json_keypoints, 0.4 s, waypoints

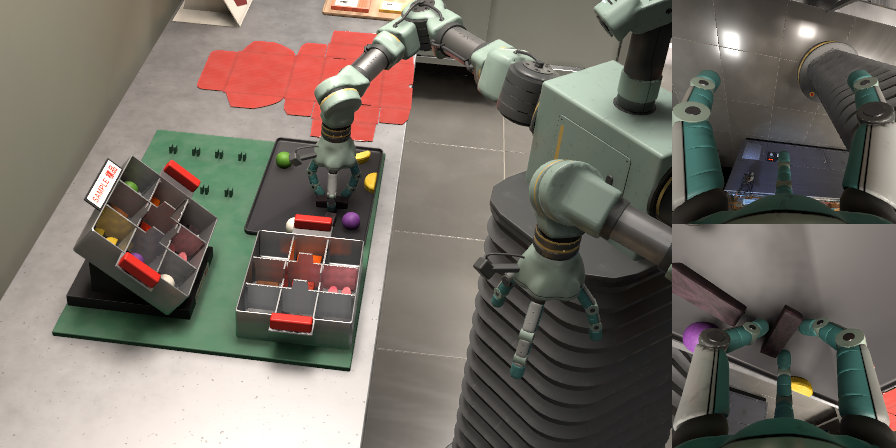R 263 -513 34, 0 0 -100, -59 -81 0, 41, tips 0 -29 147, 24 14 147, -24 14 147. L 418 233 311, 0 0 -100, 0 -100 0, 142, tips 0 82 147, 71 -41 147, -71 -41 147. Base. Camera 1261 944 1259, -46 -66 -59, -84 54 4
{"right": {"points": [262.2, -512.1, 154.3, 280.4, -488.1, 34.2, 244.7, -537.0, 34.3], "thumb": [0.0, -28.6, 147.1], "index": [24.2, 13.7, 146.5], "middle": [-24.5, 14.4, 146.6]}, "left": {"points": [418.7, 232.9, 430.6, 418.6, 152.0, 310.5, 418.4, 314.1, 310.7], "thumb": [0.0, 82.0, 146.6], "index": [71.1, -41.0, 146.5], "middle": [-71.1, -41.0, 146.5]}, "base": [0.0, 0.0, 0.000]}

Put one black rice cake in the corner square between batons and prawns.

{"right": {"points": [261.9, -512.1, 154.0, 277.1, -492.4, 33.9, 247.6, -532.7, 34.0], "thumb": [0.0, -22.6, 147.0], "index": [20.2, 11.7, 146.5], "middle": [-20.5, 11.4, 146.6]}, "left": {"points": [418.8, 233.3, 430.5, 418.7, 152.2, 310.6, 418.5, 314.3, 310.5]}}
